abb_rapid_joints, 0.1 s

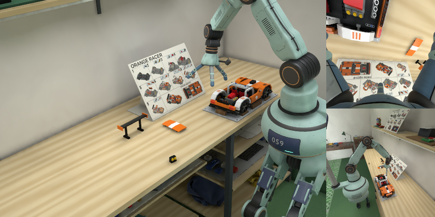R joints 99 32 108 27 50 -104, -35 -462 146, 22 6 -97, 95 -26 20, 142, tips 0 -109 127, 96 55 129, -96 55 129. Torso joints 261. Base. Camera 1405 634 928, -63 -63 -45, -68 73 -5
MoveAbsJ [98.6,32.2,108.1,27.4,50.0,-104.0], vmax, fine, tool0;
g_MoveTo 142.1;
Set_thumb [0.0,-108.7,127.4];
Set_index [95.5,55.3,128.7];
Set_middle [-95.7,55.1,128.7];
Set_torso [260.7];
Set_base [0.0,0.0,0.0];

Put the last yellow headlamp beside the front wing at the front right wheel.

MoveAbsJ [98.8,32.3,108.0,27.5,50.1,-104.3], vmax, fine, tool0;
Set_thumb [0.0,-108.9,127.7];
Set_index [95.6,55.4,128.6];
Set_middle [-95.9,55.3,128.4];
Set_base [40.2,-0.9,-0.2];
